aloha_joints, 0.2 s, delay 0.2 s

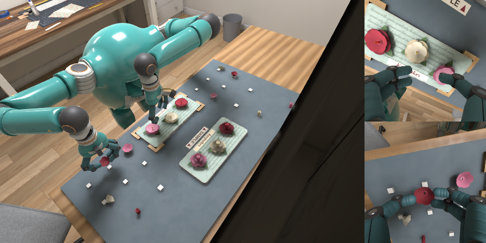R joints 117 99 -67 112 110 -98 -50, 454 -342 60, -1 3 -100, -4 100 3, 27, tips 0 -24 129, 12 22 130, -12 17 130. L joints 146 33 -83 93 -65 90 34, 418 -77 73, 2 5 -100, 56 -83 -3, 46, tips 0 32 130, 12 -31 131, -12 -31 130. Torso joints 318. Base. Camera 947 -353 715, -52 37 -77, 65 76 -7
[2.548, 0.575, -1.441, 1.623, -1.143, 1.571, 0.601, 0.37, 0.000, 0.032, 0.130, 0.012, -0.031, 0.131, -0.012, -0.031, 0.130, 2.041, 1.735, -1.172, 1.950, 1.916, -1.706, -0.870, 0.21, 0.000, -0.024, 0.129, 0.012, 0.022, 0.130, -0.012, 0.017, 0.130, 0.318, 0.000, 0.000, 0.000]

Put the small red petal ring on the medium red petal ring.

[2.565, 0.743, -1.482, 1.804, -1.095, 1.533, 0.896, 0.37, 0.000, 0.033, 0.130, 0.012, -0.031, 0.131, -0.012, -0.030, 0.130, 2.072, 1.638, -1.143, 2.015, 1.931, -1.710, -0.625, 0.19, 0.000, -0.023, 0.129, 0.012, 0.021, 0.130, -0.012, 0.015, 0.130, 0.319, 0.000, 0.000, 0.000]
